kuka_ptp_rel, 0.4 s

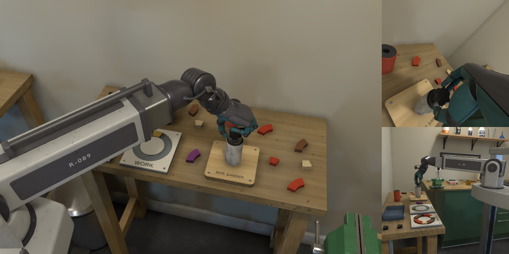R joints 55 92 41 -18 -60 32, 377 -533 149, 1 1 -100, 14 -99 -1, 43, tips 15 18 122, 24 77 123, 6 76 122, -9 31 76, -18 32 67. Torso joints 715. Base. Camera -318 -426 883, 70 2 -71, 0 -100 -2

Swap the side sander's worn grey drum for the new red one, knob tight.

PTP_REL {A1 -5.41, A2 -0.06, A3 63.8, A4 -14.37, A5 -25.66, A6 44.67}
GRIP(33.1)
SET_thumb({thumb_x 0.2, thumb_y 4.7, thumb_z 1.0})
SET_index({index_x -0.2, index_y -8.5, index_z 0.7})
SET_middle({middle_x 0.0, middle_y -4.1, middle_z 1.0})
SET_ring({ring_x 0.3, ring_y -0.5, ring_z 0.9})
SET_little({little_x -0.2, little_y 0.9, little_z 3.3})
